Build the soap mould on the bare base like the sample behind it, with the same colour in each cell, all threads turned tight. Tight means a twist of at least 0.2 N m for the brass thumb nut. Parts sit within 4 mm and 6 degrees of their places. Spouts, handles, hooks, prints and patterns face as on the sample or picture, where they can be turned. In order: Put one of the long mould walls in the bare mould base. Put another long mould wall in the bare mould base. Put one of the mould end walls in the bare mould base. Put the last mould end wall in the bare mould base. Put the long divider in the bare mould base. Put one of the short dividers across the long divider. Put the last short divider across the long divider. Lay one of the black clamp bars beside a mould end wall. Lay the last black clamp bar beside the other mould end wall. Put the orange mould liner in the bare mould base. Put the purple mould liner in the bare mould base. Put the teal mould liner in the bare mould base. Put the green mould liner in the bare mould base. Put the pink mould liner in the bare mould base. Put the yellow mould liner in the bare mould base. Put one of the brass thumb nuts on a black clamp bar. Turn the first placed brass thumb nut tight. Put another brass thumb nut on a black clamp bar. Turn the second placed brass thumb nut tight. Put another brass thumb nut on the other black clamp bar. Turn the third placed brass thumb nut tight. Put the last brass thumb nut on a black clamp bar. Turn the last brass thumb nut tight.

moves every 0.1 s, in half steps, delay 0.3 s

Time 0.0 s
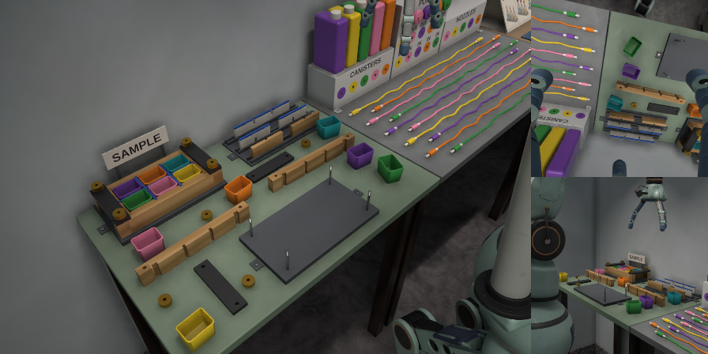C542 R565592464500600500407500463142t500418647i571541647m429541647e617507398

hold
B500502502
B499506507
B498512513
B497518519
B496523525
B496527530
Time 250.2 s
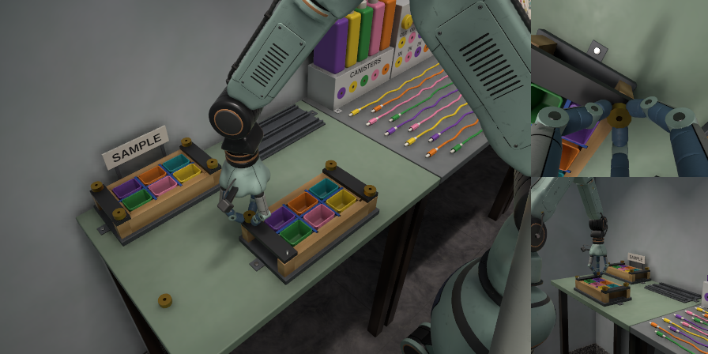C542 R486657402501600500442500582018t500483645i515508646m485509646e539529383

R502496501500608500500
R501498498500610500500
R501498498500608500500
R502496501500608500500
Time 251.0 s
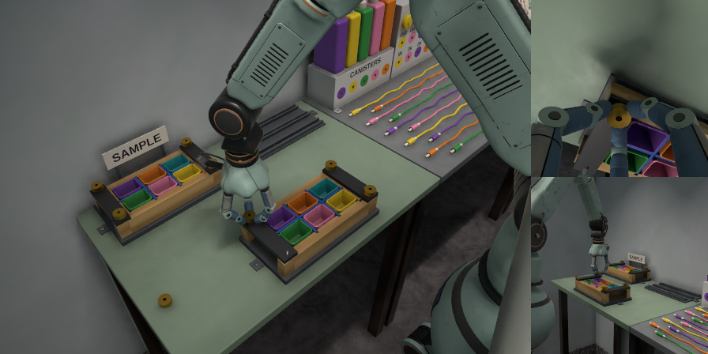C542 R486657402501600500586499552018t500483645i514509646m485508646e539529383

R500498500502544501500t500498500i501501500m499501500
Rt500496500i503502500m497501500
R500498500500504500500t500494500i506504500m494503500
Rt500493501i507504500m494503500
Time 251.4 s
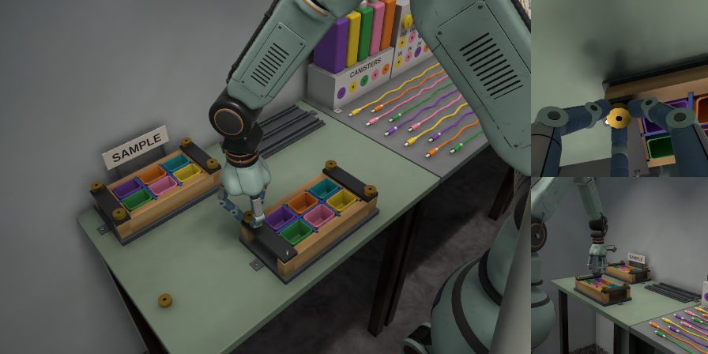C542 R486657402501600500600499491021t500481646i515509646m484509647e539529383

Rt500497501i505502500
R500500500500492500500t500496501i505503500m495503500
R500500500500478500500t500497500
R500500500498456499500t500497500
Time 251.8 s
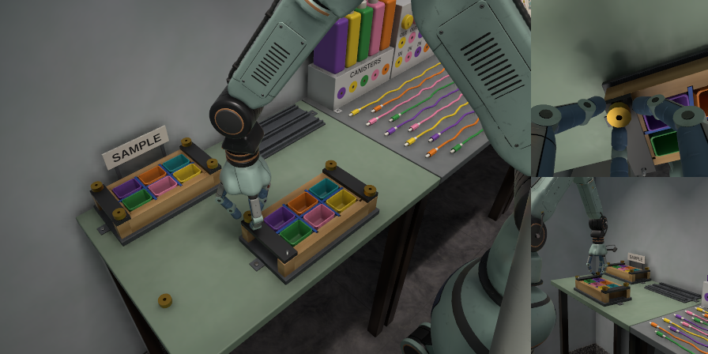C542 R486657402501600500599499486035t500474646i522513646m478512647e539529383

R500500500498426499500
R500500500499406502500
R501500498499400502500
R500500500500398500500
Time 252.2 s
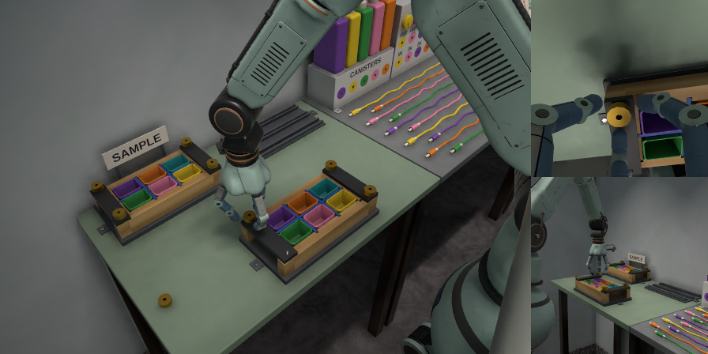C542 R486657402501600500599499511043t500471646i525515646m474515647e539529383

R500500500500398500500
R500500500500398500500
R500500500500400500500
R498500499500398500500
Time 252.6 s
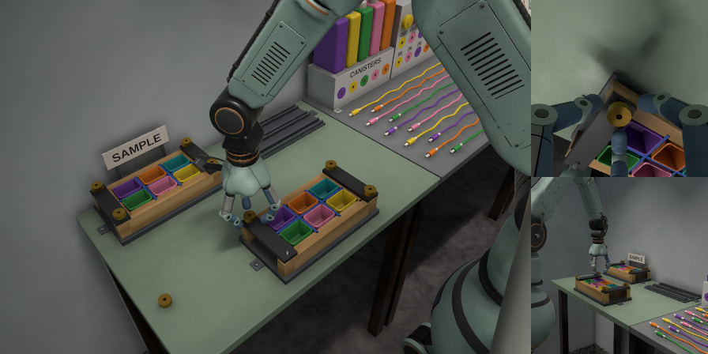C542 R486657402501600500564500577043t500471647i526515646m474515647e539529383

R500500500500400500500
R500500500500400500500
R500500500500400500500
R500500500498396499500
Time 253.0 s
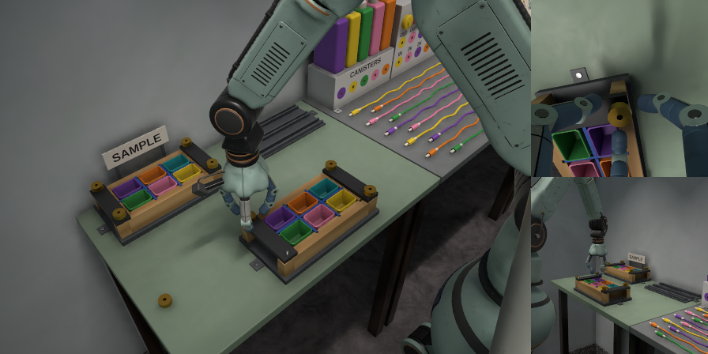C542 R486657402500600500492500600043t500471647i526515646m474515647e539529383

R500500500498398499500
R500500500500400500500
R500500500500400500500
R500500500500398500500
